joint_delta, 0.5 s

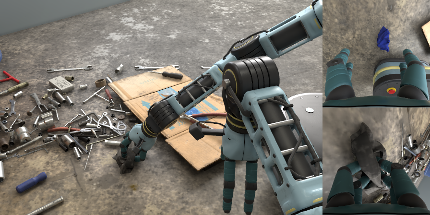R joints 52 11 -77 43 24 -45 67, 658 -156 23, 58 -12 -81, 79 -18 59, 1, tips 19 -18 129, 19 -1 130, -19 7 133, -19 -8 133. L joints 51 53 -42 131 81 -115 157, 360 201 306, 0 0 -100, 0 -100 0, 112, tips 19 66 131, 19 -66 131, -19 -66 131, -19 66 131. Torso joints 10. Camera 441 682 813, 10 -81 -58, -99 -11 -2

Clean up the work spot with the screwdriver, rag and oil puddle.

R493510498507495499502499t500519491i500471477m500464473r500537473 L500499500499500499500500
